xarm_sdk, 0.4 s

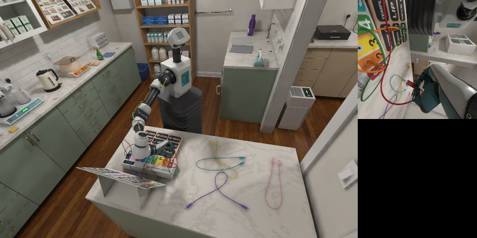R 451 -493 1058, 69 41 -60, -52 85 -1, 0, tips 17 38 106, 19 54 108, 7 44 67, -10 42 59, -22 41 54. Base. Camera 957 -833 1898, -57 46 -68, 69 72 -9
arm.set_servo_cartesian([451.2, -492.7, 1058.0, -178.9, 53.0, -147.7])
arm.set_gripper_position(0)
arm.move_thumb(17.1, 38.0, 106.3)
arm.move_index(19.2, 53.5, 108.3)
arm.move_middle(6.5, 44.0, 66.7)
arm.move_ring(-9.7, 41.7, 59.2)
arm.move_little(-21.5, 40.7, 53.9)
base.move(0.0, 0.0, 0.0)

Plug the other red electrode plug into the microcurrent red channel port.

arm.set_servo_cartesian([445.2, -506.7, 1038.7, -180.1, 52.1, -150.0])
arm.move_thumb(18.5, 42.2, 104.2)
arm.move_index(19.9, 49.4, 106.0)
arm.move_middle(6.5, 44.0, 67.7)
arm.move_ring(-9.7, 41.7, 60.2)
arm.move_little(-20.8, 40.7, 53.1)
